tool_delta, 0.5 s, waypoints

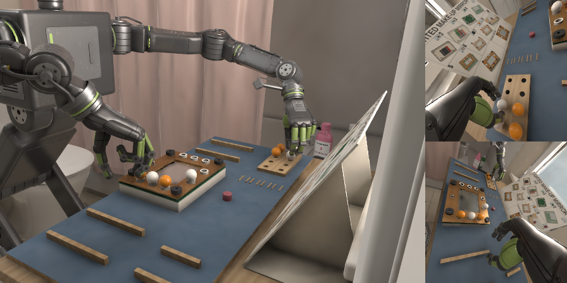R -160 284 609, -1 100 0, 91 1 42, 37, tips 15 21 124, 24 73 125, 6 73 125, -10 40 66, -21 39 59. L 239 362 960, 0 100 0, -18 0 98, 31, tips 15 -24 124, 24 -69 126, 7 -69 126, -10 -40 66, -21 -39 60. Base. Camera 423, 1 34 94, 100 -3 0

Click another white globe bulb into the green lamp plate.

R500500500500500500501m500500500r500500499l500500500 L500500513500500500472t501488498i499512498m499512498r500500500l500500499 B500500500
